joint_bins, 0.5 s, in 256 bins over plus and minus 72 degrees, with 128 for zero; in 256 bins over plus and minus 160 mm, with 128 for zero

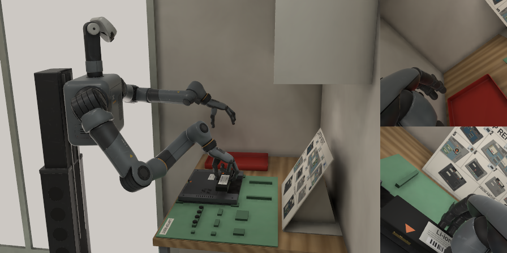R joints 28 13 -49 99 -4 -91 67, 553 -5 81, -1 0 -100, 98 -19 -1, 40, tips 17 18 124, 26 75 125, 6 75 125, -14 43 56. L joints -1 77 -6 119 45 -52 39, 573 400 215, 18 6 -98, -98 1 -18, 85, tips 17 4 124, 28 -97 125, 6 -98 125, -17 -97 121. Torso joints 684. Base. Camera 453 -1560 666, -2 97 -23, 100 2 -3

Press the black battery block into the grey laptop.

152 128 112 103 146 138 146 68 128 128 128 128 128 128 128 128 128 128 128 128 128 128 128 128 128 128 128 225 128 128 128 128 128 128 128 128 128 128 128 128 128 128 128 128
